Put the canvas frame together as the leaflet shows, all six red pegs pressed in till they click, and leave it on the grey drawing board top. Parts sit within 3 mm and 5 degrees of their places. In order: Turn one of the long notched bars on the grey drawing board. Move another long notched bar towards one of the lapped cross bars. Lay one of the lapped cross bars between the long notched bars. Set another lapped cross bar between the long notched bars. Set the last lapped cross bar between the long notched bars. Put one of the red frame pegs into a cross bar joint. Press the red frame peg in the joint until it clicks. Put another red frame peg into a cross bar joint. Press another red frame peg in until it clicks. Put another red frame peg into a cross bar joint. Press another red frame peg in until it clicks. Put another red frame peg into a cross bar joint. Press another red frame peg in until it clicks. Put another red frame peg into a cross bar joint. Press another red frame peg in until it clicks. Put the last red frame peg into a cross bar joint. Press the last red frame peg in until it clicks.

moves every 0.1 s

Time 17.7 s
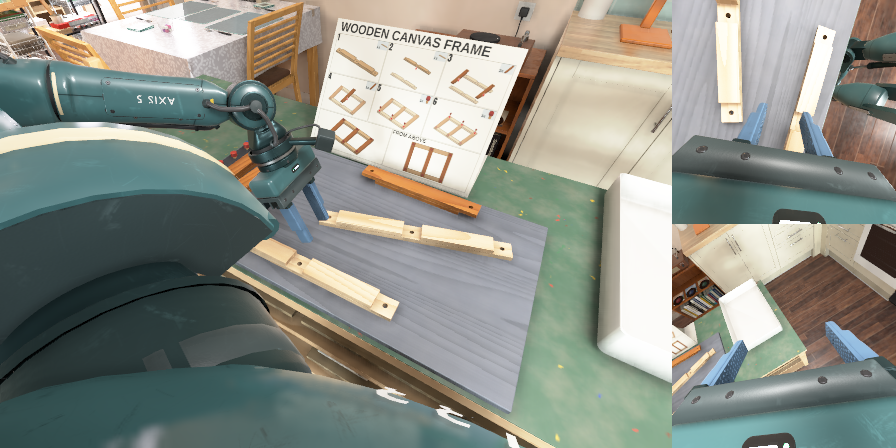C546 R622516220557565550562505422110e585520129 L494600347538591481456500410046e406532325 E551546

L550497516499492498500
L551500516500492498500
L551502516500492498500
L550504516500492498500
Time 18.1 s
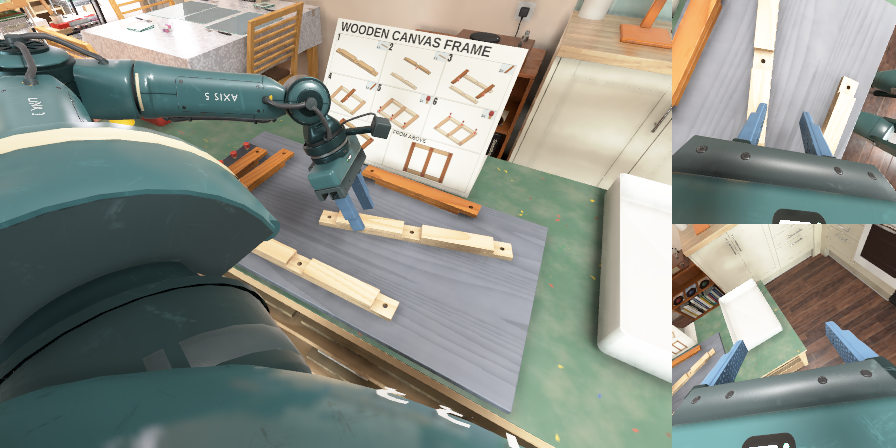C546 R622516220557565550562505422110e585520129 L515600354542589485466500406046e419538339 E551546

L546508515500493498500
L539511513500494499500
L525513509500496499500
L513512504501497499500
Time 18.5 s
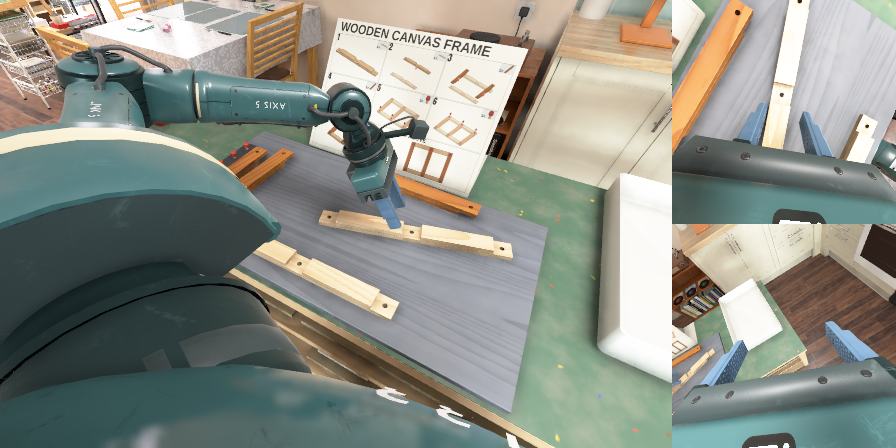C546 R622516220557565550562505422110e585520129 L529605359544589488474500404046e432543347 E551546

L504508502
L501503500500500500500
hold
hold
hold
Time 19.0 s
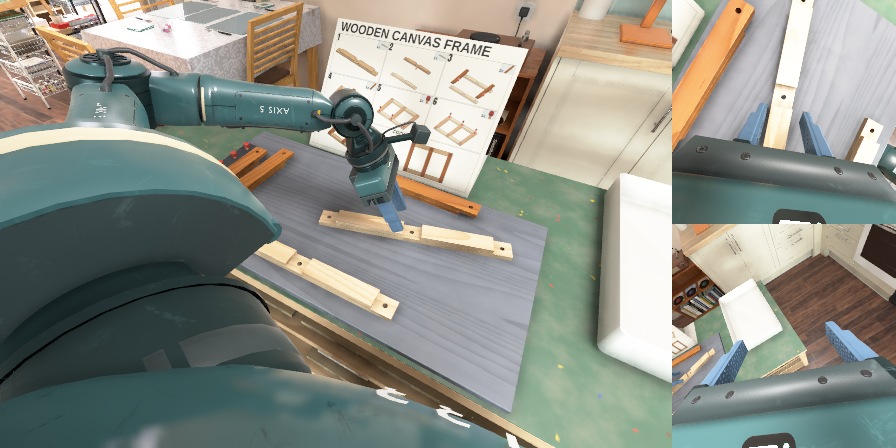C546 R622516220557565550562505422110e585520129 L530606359544589488474500403046e433544348 E551546

L499504502
L499510503501500500500
L499514502
L499515500
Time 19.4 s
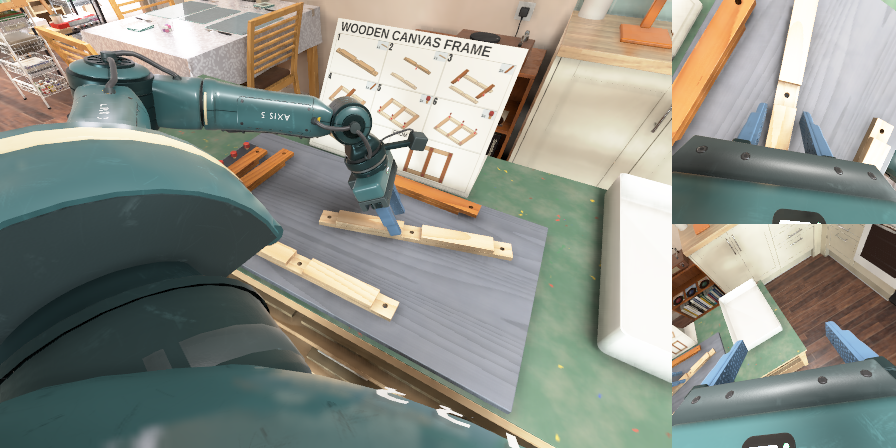C546 R622516220557565550562505422110e585520129 L529610360544589489474501403046e434545348 E551546

L500514500
L500512500
L500508500
hold
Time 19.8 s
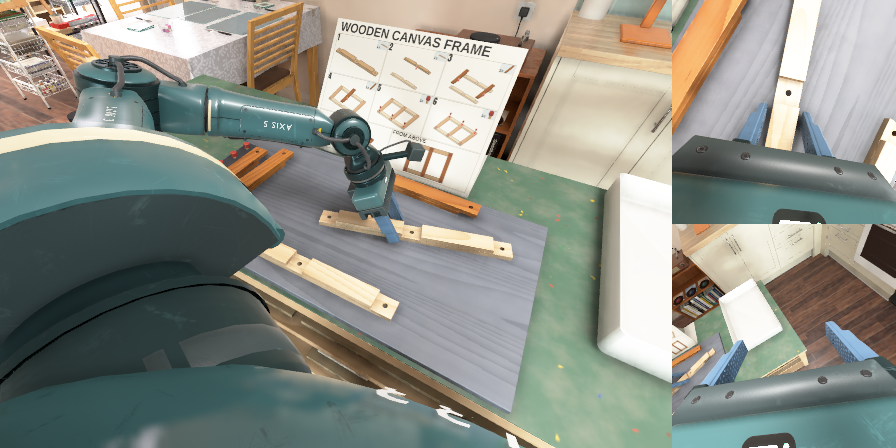C546 R622516220557565550562505422110e585520129 L529614360544589489474501403046e434546348 E551546

hold
L500499500500500500460
L500499500500500500460
L500500500500500500460
L500500500500500500463
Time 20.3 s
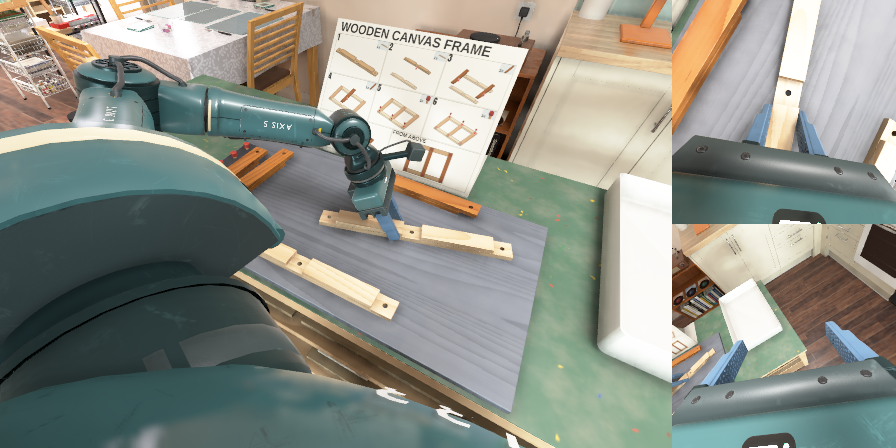C546 R622516220557565550562505422110e585520129 L529614360544589489474501403034e435546348 E551546

hold
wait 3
L500493500
L500486500
L499478502
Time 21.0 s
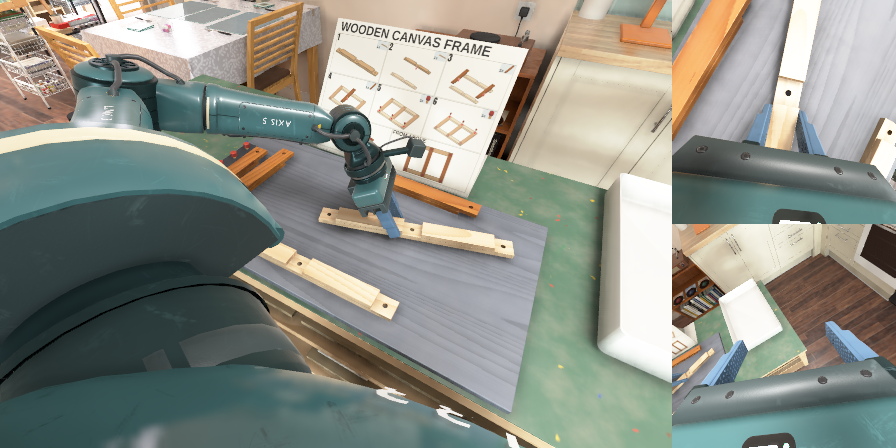C546 R622516220557565550562505422110e585520129 L529611360544589489474501403033e434545348 E551546

L496476506500502500500
L489477517500504499500
L481483529500507500500
L474490538500509500500
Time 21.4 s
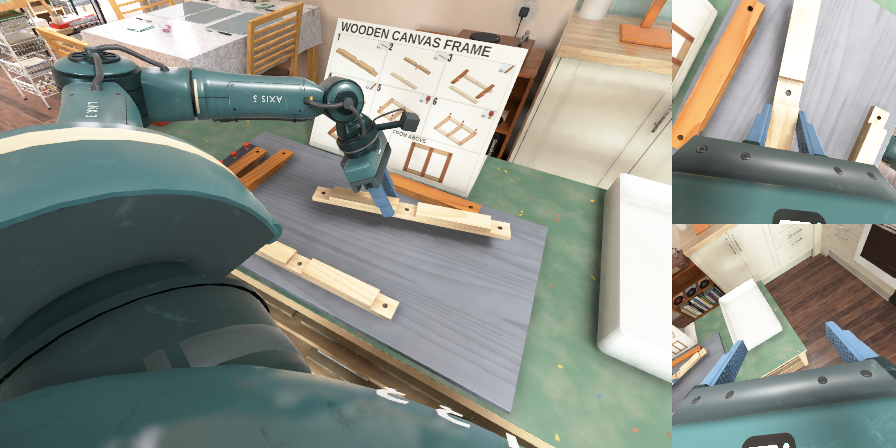C546 R622516220557565550562505422110e585520129 L525603366544589486469501405033e431543347 E551546

L470496543500510500500
L469502545500510500500
L470507543501511500500e509501506
L474516536501509500500e511501506
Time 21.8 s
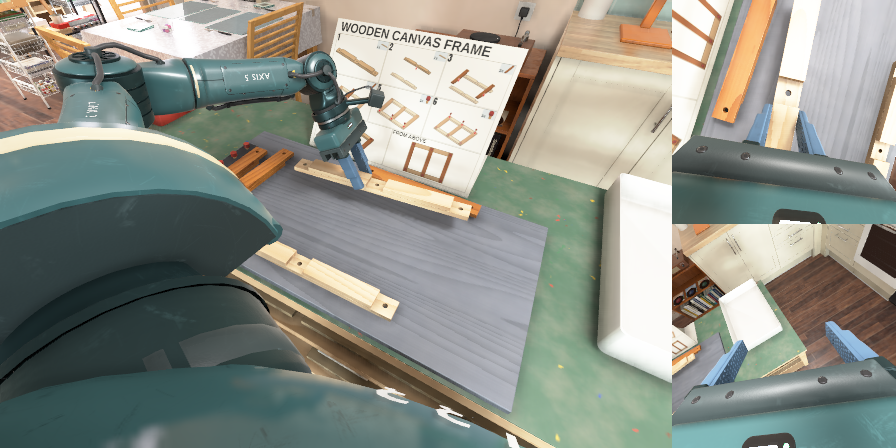C546 R622516220557565550562505422110e585520129 L512603383541589479455500411033e433543347 E551546

L481521528501507500500
L488522516
L495518507
L498510502
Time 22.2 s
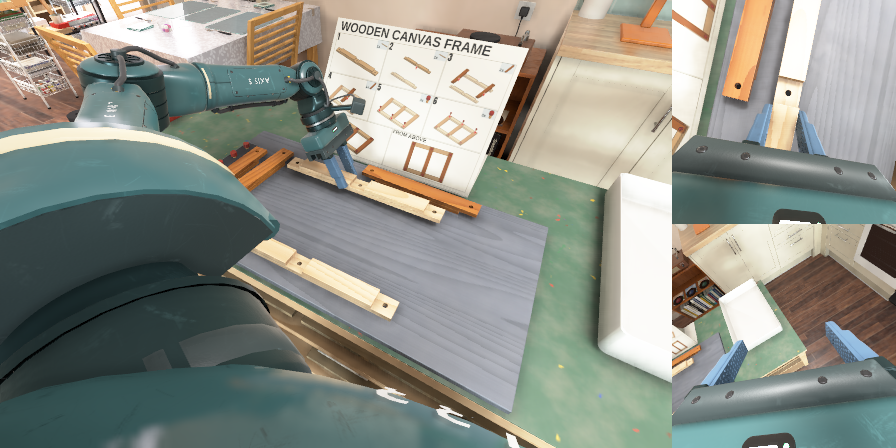C546 R622515220557565550562505422110e585520129 L507611391540589477449501414033e436545349 E551546

L500504500
hold
L500500500500501500500
L500499500
